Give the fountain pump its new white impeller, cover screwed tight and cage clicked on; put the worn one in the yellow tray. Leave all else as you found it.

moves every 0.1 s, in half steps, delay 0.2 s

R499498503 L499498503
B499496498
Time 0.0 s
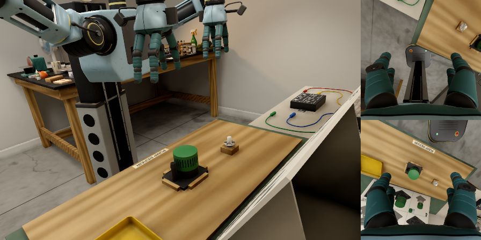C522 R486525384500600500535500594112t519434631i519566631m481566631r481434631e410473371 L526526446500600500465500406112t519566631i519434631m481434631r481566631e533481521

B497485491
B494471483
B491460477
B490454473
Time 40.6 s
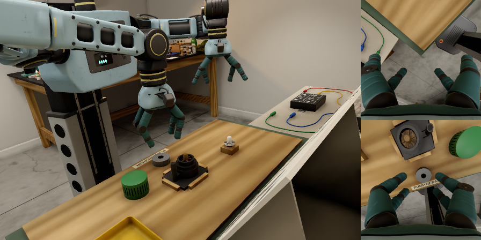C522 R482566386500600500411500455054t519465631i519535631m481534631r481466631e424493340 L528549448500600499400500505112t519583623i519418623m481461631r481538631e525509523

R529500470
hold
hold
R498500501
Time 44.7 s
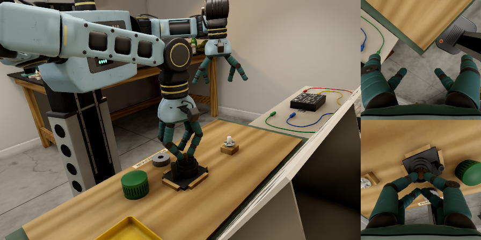C522 R494571374500600500410500456009t519488631i519513631m481507631r481493631e428495341 L528549448500600500400500505112t519583623i519418623m481461631r481538631e525508524

R498470501
R498456501
R498448501
R498446501
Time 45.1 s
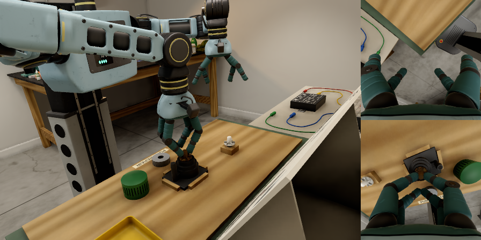C522 R494568374500600500410500456008t519489631i519512631m481506630r481494630e428494341 L528549448500600500400500505112t519583623i519418623m481461631r481538631e525508524

R498458501
R498474501
hold
hold
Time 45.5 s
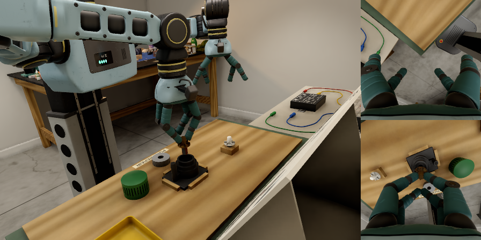C522 R494560374500600500410500456008t519489631i519512631m481506630r481494630e426492341 L528549448500600500400500505112t519583623i519418623m481461631r481538631e525508524

hold
R485500472
R466500439e450502484
R450500404
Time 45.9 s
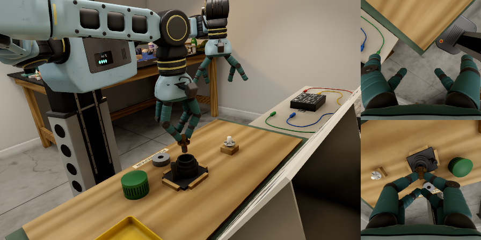C522 R494559374500600500410500456008t519489631i519512631m481506630r481494630e426491341 L528549448500600500400500505112t519583623i519418623m481461631r481538631e525508524

R440498387
R434498376
R435498374
R435500374
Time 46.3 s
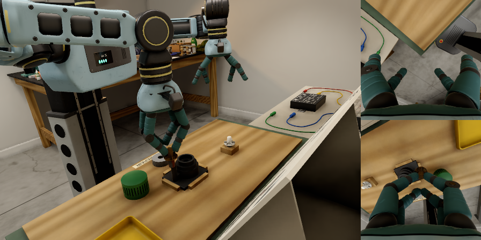C522 R485559357500600501410501456008t519489631i519512631m481506630r481494630e414493337 L528549448500600499400500505112t519583623i519418623m481461631r481538631e525508524

R435502374
R436508375
R438520383
R453538414
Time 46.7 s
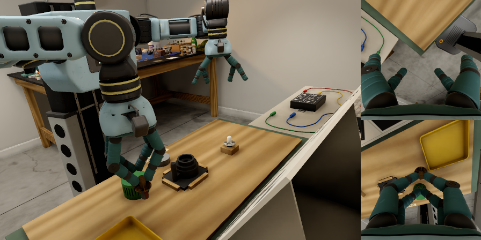C522 R475559337501600501410501456008t519489631i519512631m481506630r481494630e399497336 L528549448500600499400500505112t519583623i519418623m481461631r481538631e525508524

R471550447
R488538477
R496518493
hold
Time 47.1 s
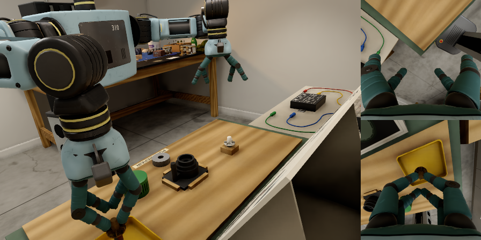C522 R467565321500600501410501456008t519489631i519512631m481506630r481494630e392501336 L528549448500600500400500505112t519583623i519418623m481461631r481538631e525508524

hold
hold
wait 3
R500498504
hold
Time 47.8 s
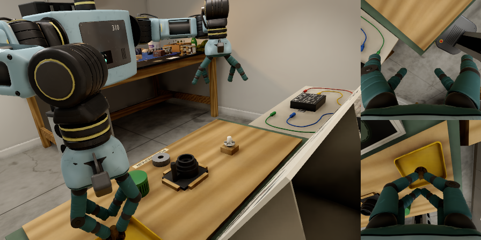C522 R466568319500600500410500456008t519489631i519512631m481506630r481494630e392501336 L528549448500600500400500505112t519583623i519418623m481461631r481538631e525508524

hold
hold
R498510501500498500500
R498522501e509496500
R498530501
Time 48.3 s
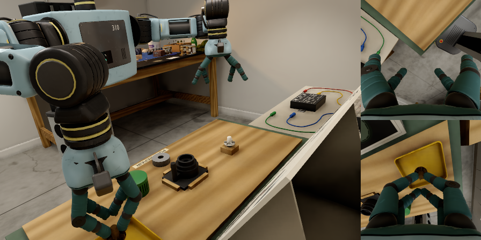C522 R467568320500600500410500456008t519489631i519512631m481506630r481494630e392501336 L528549448500600500400500505112t519583623i519418623m481461631r481538631e525508524

R499530503
R497520504
hold
hold
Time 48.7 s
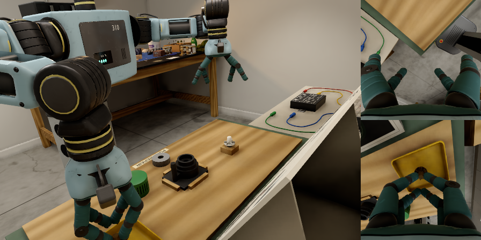C522 R467573320500600500410500456008t519489631i519512631m481506630r481494630e393501336 L528549448500600500400500505112t519583623i519418623m481461631r481538631e525508524

hold
hold
R501500502500502500500t500503499i500495498m500497499r500503499
R501500502500506500500t500501500i500499500m500501500r500501500
R501498502500506500500t500498500i500502500m500502500r500498500
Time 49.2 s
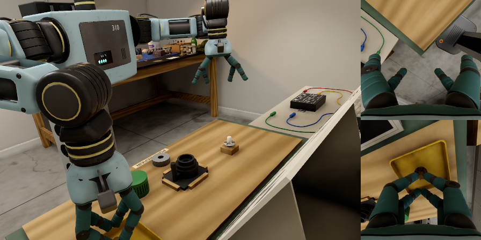C522 R466574320500600500410500456008t519489631i519512631m481506630r481494630e393501336 L528549448500600500400500505112t519583623i519418623m481461631r481538631e525508524

R499494503500506500500t500496500i500504500m500504500r500496500
R499472503500502500500t500493500i500507500m500508500r500491500
R502450508500498500500i500505500m500509501r500491501
R520440532500494500500t500497500i500502500
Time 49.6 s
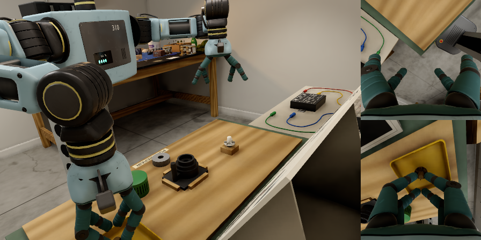C522 R467573320500600500409500459014t519486631i519515631m481509630r481491630e394501336 L528549448500600500400500505112t519583623i519418623m481461631r481538631e525508524

R540446560500494500500r500496501
R560464588t500501500m500502500
R572484602500498500500r500498500e570476498
R577494611e583472502
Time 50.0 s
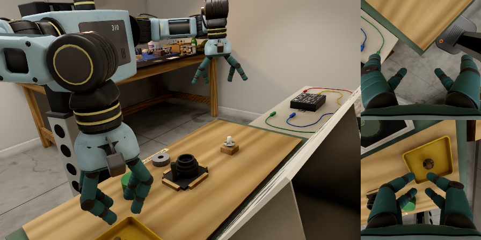C522 R471564326500600500410500456021t519481631i519519631m481517631r481483631e395500336 L528549448500600500400500505112t519583623i519418623m481461631r481538631e525508524

R578498613
R578498613
R578500613
R578500613
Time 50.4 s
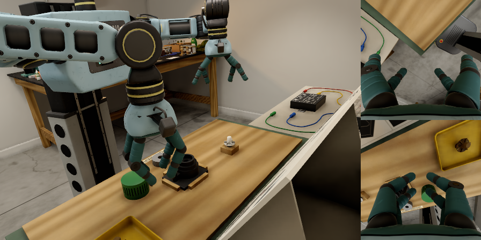C522 R485563345500600500410499456020t519482631i519519631m481518631r481482631e408495336 L528549448500600500400500505112t519583623i519418623m481461631r481538631e525508523

R578500613
R578500613
R579498612e606492551
R579498612
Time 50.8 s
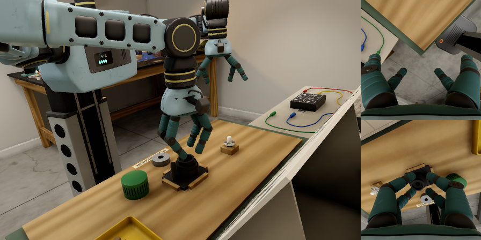C522 R499563364499600500410499456020t519482631i519519631m481518631r481482631e426493340 L528549448500600500400500505112t519583623i519418623m481461631r481538631e525508523

R579498612
R578502613
R574508606
R556522581
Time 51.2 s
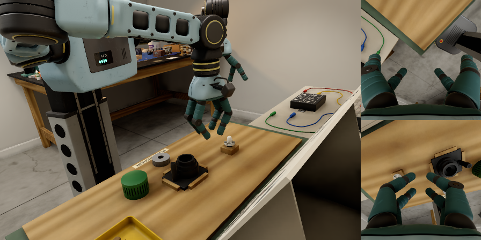C522 R513563384499600500410499455020t519482631i519519631m481518631r481482631e444492350 L528549448500600500400500505112t519583623i519418623m481461631r481538631e525508524

R535534551
R516530525
hold
hold
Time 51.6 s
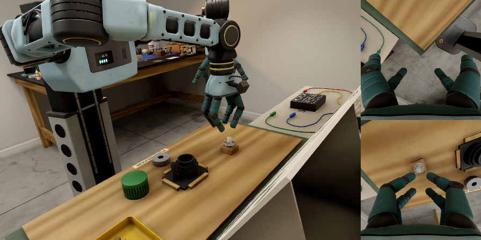C522 R523567398499600500410499456020t519482631i519518631m481518631r481482631e456495362 L528549448500600499400500505112t519583623i519418623m481461631r481538631e525508524

hold
hold
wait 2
R497500495
hold
